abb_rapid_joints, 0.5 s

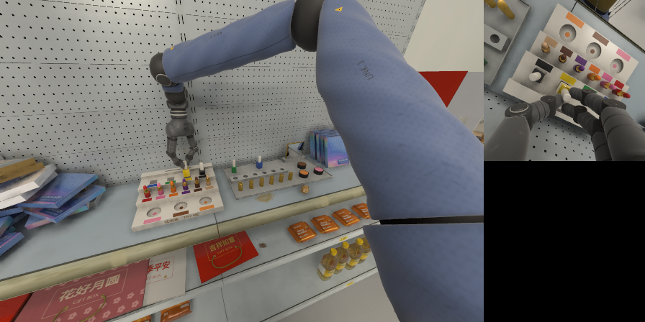R joints 131 12 -123 88 -66 47 46, 784 14 130, -11 6 -99, -45 89 11, 0, tips 0 -12 176, 15 17 178, -15 5 175. Torso joints 527. Base. Head -18 28. Camera 143 -31 451, 84 -27 -47, -31 -95 0
MoveAbsJ [130.9,12.1,-123.1,88.3,-66.5,47.4,46.5], vmax, fine, tool0;
g_MoveTo 0.5;
Set_thumb [0.0,-12.0,176.0];
Set_index [15.2,16.6,177.9];
Set_middle [-15.2,5.3,175.0];
Set_torso [527.3];
Set_base [0.0,0.0,0.0];
Set_head [-18.1,27.9];

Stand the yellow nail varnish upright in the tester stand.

MoveAbsJ [130.1,12.3,-122.9,88.8,-66.1,46.3,47.0], vmax, fine, tool0;
g_MoveTo 0.0;
Set_thumb [0.0,-5.0,173.0];
Set_index [15.2,6.5,174.1];
Set_middle [-15.2,5.4,174.9];
Set_base [0.0,0.2,0.0];
